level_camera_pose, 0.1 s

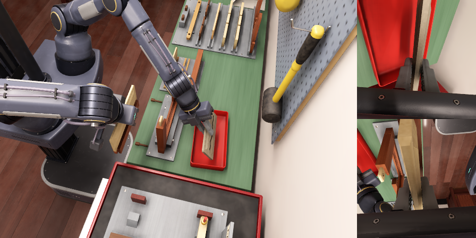R -138 672 428, 10 90 43, -97 0 22, 14. L 130 866 491, 51 80 -33, 81 -57 -12, 13. Base. Camera 972, 2 85 53, 100 -3 0
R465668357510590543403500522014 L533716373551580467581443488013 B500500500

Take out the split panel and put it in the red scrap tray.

R465668357510590543403500522000 L533717373551580467581443488000
